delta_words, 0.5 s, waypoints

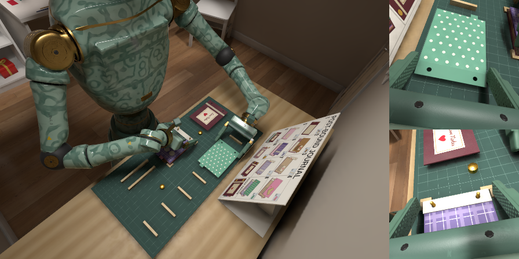R 21 739 524, 55 58 61, 75 -1 -66, 110. L 206 746 470, -55 55 -63, -75 0 66, 104. Base. Camera 780, 7 80 59, 100 -9 0

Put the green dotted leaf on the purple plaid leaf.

R up 1 tipnear 1 L up 1 ccw 1 close 8 B500500500
